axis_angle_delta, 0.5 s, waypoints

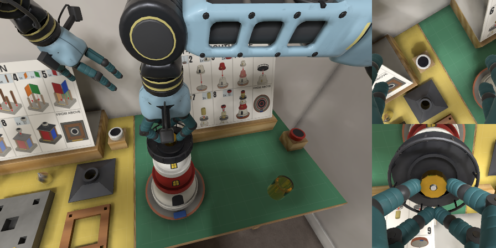R 374 29 1048, 15 1 -99, -10 100 0, 24, tips 18 -20 130, 19 20 130, -19 6 129, -19 -6 129. L 532 227 1083, 40 -15 -91, -36 -93 0, 112, tips 18 64 131, 19 -64 131, -19 -64 131, -19 64 131. Base. Camera 133 -1 1330, 67 -2 -74, -3 -100 0

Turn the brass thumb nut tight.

right position: -1.1 -1.8 0.0; rotation: 0.00 0.00 -1.00 75.1; gripper: 1.0; thumb: 0.0 0.9 -0.3; index: 0.0 -1.3 -0.5; middle: 0.0 -1.1 -0.5; ring: 0.0 1.1 -0.5
left position: 0.0 0.0 0.0; thumb: 0.0 0.0 0.0; index: 0.0 -0.1 0.0; middle: 0.0 -0.1 0.0; ring: 0.0 0.0 0.0
base: 0.0 0.0 0.0
